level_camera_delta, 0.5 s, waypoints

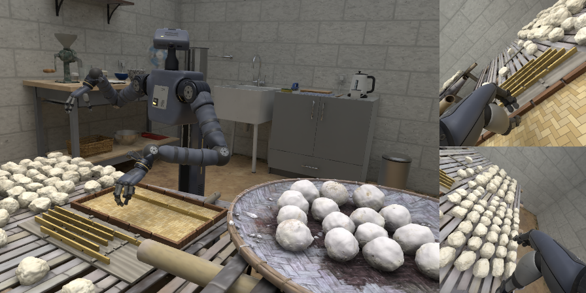R -737 302 1796, 0 100 0, -71 0 -71, 96, tips 15 -12 123, 21 106 124, 4 106 125, -13 107 122, -28 104 102. L -339 542 1189, -9 98 -19, 51 21 83, 12, tips 15 -33 124, 24 -60 125, 6 -61 125, -10 -40 66, -22 -39 59. Base. Camera 623, 1 25 97, 100 -6 0

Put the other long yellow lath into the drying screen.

R500500500t500500500 L435516414493499507499t500500500i500501500m500500500r500500500l500501499 B500500500
